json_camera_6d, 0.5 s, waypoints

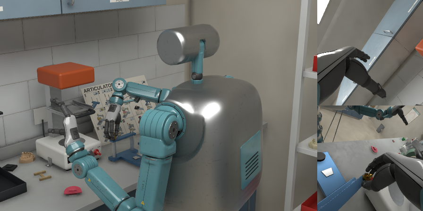R -199 132 1995, 1 96 29, -39 27 -88, 29, tips 15 25 124, 24 69 125, 6 69 125. L -371 37 1586, -80 -37 47, -23 91 33, 96, tips 15 12 123, 21 -106 124, 4 -106 125. Base. Camera 1735, -1 -96 -29
{"right": {"position": [-0.199, 0.132, 1.995], "rotation": [0.919, 0.105, -0.381, -0.395, 0.274, -0.877], "gripper": 0.029, "thumb": [0.015, 0.025, 0.124], "index": [0.024, 0.069, 0.125], "middle": [0.006, 0.069, 0.125]}, "left": {"position": [-0.371, 0.037, 1.586], "rotation": [0.555, -0.157, 0.817, -0.230, 0.915, 0.333], "gripper": 0.096, "thumb": [0.015, 0.012, 0.123], "index": [0.021, -0.106, 0.124], "middle": [0.004, -0.106, 0.125]}, "base": [0.000, 0.000, 0.000]}

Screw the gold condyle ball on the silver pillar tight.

{"right": {"position": [-0.199, 0.134, 1.995], "rotation": [0.930, 0.100, -0.353, -0.367, 0.281, -0.887], "gripper": 0.025, "thumb": [0.015, 0.028, 0.124], "index": [0.024, 0.066, 0.125], "middle": [0.006, 0.067, 0.126]}, "left": {"position": [-0.371, 0.037, 1.586], "rotation": [0.555, -0.157, 0.817, -0.231, 0.915, 0.332], "gripper": 0.096, "thumb": [0.015, 0.012, 0.123], "index": [0.021, -0.106, 0.124], "middle": [0.004, -0.106, 0.125]}, "base": [0.000, 0.000, 0.000]}
